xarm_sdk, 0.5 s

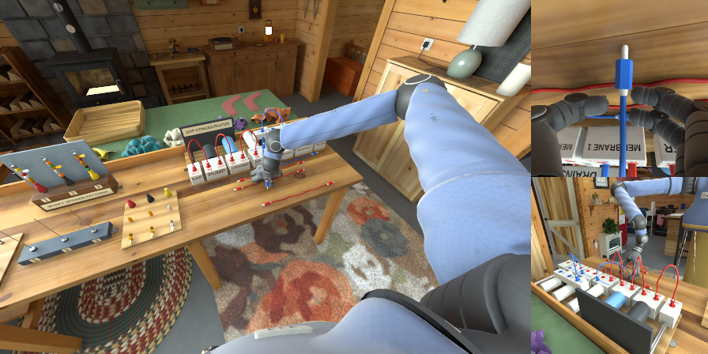R 817 -218 21, 51 -7 -86, 11 99 -1, 24, tips 0 -24 159, 15 22 160, -15 22 160. Base. Head -16 46. Camera 119 -13 763, 67 -20 -71, -28 -96 0
arm.set_servo_cartesian([816.7, -217.9, 21.2, -179.1, 31.1, 174.1])
arm.set_gripper_position(135)
arm.move_thumb(0.0, -24.4, 158.5)
arm.move_index(15.2, 22.3, 159.9)
arm.move_middle(-15.2, 22.4, 159.9)
base.move(0.0, 0.0, 0.0)
head.move(-16.0, 45.9)

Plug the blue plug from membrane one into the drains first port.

arm.set_servo_cartesian([806.1, -215.4, 26.1, -178.8, 34.3, 175.4])
arm.set_gripper_position(133)
arm.move_thumb(0.0, -24.3, 158.5)
arm.move_index(15.2, 22.5, 159.9)
arm.move_middle(-15.2, 22.5, 159.8)
